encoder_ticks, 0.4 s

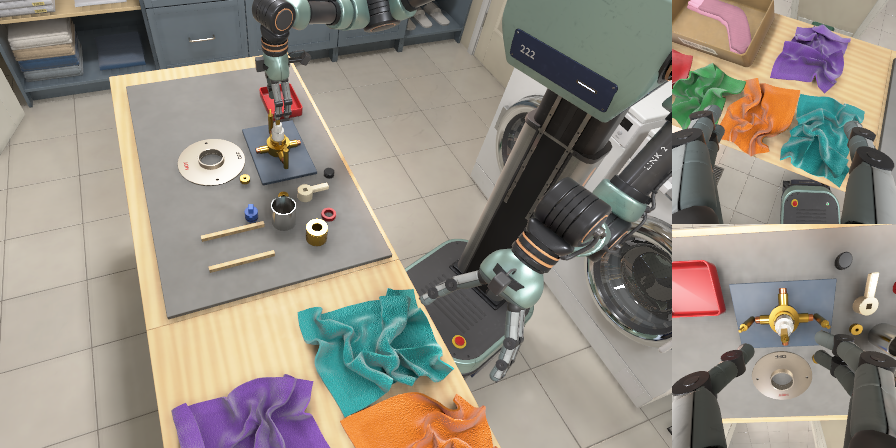R joints 14 49 95 50 -107 -69, 460 -483 179, 0 0 -100, 30 95 0, 65, tips 0 -41 145, 12 41 146, -12 41 146. L joints 24 0 113 0 -102 90, 603 238 279, 58 0 -82, 0 -100 0, 126, tips 0 75 145, 12 -74 147, -12 -74 147. Torso joints 792. Base. Camera 994 346 933, -43 -46 -78, -78 62 7
2204,2602,3124,2613,833,1261,65,0,-41,145,12,41,146,-12,41,146,2321,2051,3335,2051,892,3073,126,0,75,145,12,-74,147,-12,-74,147,792,0,0,2048

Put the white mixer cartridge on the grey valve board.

2180,2569,3098,2572,874,1240,50,0,-33,145,12,33,147,-12,34,146,2321,2051,3335,2050,892,3073,126,0,75,145,12,-74,147,-12,-74,147,792,0,0,2048
